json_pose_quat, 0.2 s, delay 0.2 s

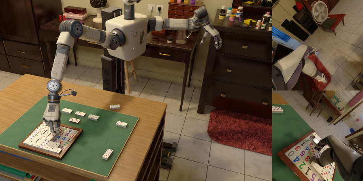R 218 -815 893, 3 -1 -100, 56 -83 3, 24, tips 15 26 124, 23 65 126, 6 66 125, -10 43 56, -22 42 51. L 569 214 1110, 0 0 -100, -100 0 0, 96, tips 15 12 123, 21 -106 124, 4 -106 125, -13 -107 122, -28 -104 102. Base. Camera 1151 -1399 1814, -50 67 -55, 80 60 2
{"right": {"position": [0.218, -0.815, 0.893], "rotation": [0.011, 0.955, 0.295, 0.015], "gripper": 0.024, "thumb": [0.015, 0.026, 0.124], "index": [0.023, 0.065, 0.126], "middle": [0.006, 0.066, 0.125], "ring": [-0.010, 0.043, 0.056], "little": [-0.022, 0.042, 0.051]}, "left": {"position": [0.569, 0.214, 1.110], "rotation": [0.000, -0.707, 0.707, 0.000], "gripper": 0.096, "thumb": [0.015, 0.012, 0.123], "index": [0.021, -0.106, 0.124], "middle": [0.004, -0.106, 0.125], "ring": [-0.013, -0.107, 0.122], "little": [-0.028, -0.104, 0.102]}, "base": [0.000, 0.000, 0.000]}

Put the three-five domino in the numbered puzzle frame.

{"right": {"position": [0.243, -0.831, 0.883], "rotation": [0.015, 0.991, 0.133, 0.006], "gripper": 0.010, "thumb": [0.016, 0.039, 0.121], "index": [0.023, 0.057, 0.124], "middle": [0.006, 0.062, 0.124], "ring": [-0.010, 0.044, 0.056], "little": [-0.021, 0.041, 0.051]}}
